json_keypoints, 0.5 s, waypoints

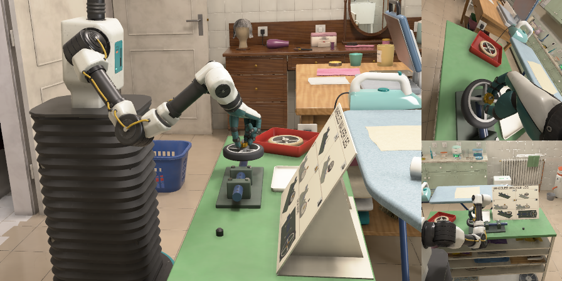R 555 -286 110, 1 0 -100, 59 81 0, 25, tips 15 26 124, 24 67 125, 6 65 125, -10 40 66, -21 39 59. Base. Camera 717 -1854 588, -16 95 -29, 99 15 -4
{"arm": {"points": [554.0, -285.4, 229.8, 541.5, -304.2, 109.8, 568.0, -267.8, 109.8], "thumb": [14.9, 26.0, 124.3], "index": [23.6, 66.8, 125.2], "middle": [6.3, 65.3, 125.3], "ring": [-9.7, 40.3, 65.9], "little": [-21.2, 39.3, 59.4]}, "base": [0.0, 0.0, 0.000]}

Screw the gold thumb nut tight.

{"arm": {"points": [552.6, -285.3, 229.5, 539.2, -285.7, 109.5, 566.3, -285.2, 109.5], "thumb": [16.6, 41.3, 120.3], "index": [22.8, 59.5, 123.3], "middle": [6.0, 57.3, 122.4], "ring": [-9.7, 40.3, 62.9], "little": [-21.2, 39.3, 56.4]}, "base": [0.0, -0.1, 0.000]}
